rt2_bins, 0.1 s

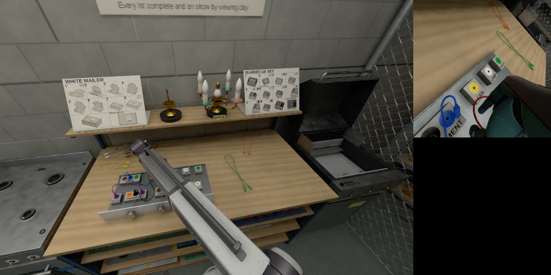R 686 293 95, -7 20 -98, 6 -98 -21, 7, tips 15 29 122, 15 66 123, 6 37 87, -8 32 78, -18 32 70. Base. Camera 38 152 825, 77 -18 -61, -23 -97 0

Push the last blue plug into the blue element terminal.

0 132 129 124 128 128 126 234 128 128 128 128 128 128 128 128 128 128 128 128 128 128 128 128 128 128
